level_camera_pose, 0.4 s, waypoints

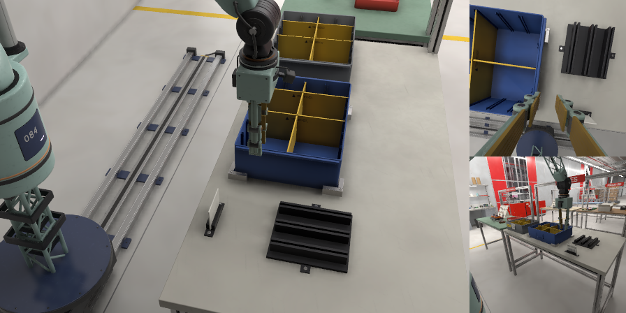R 49 805 1005, 1 100 1, -24 1 -97, 40. Camera 985, -1 65 76, 100 1 0
R512701501501600501476501403040

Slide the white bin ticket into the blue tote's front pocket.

R489715471500600500476500403040
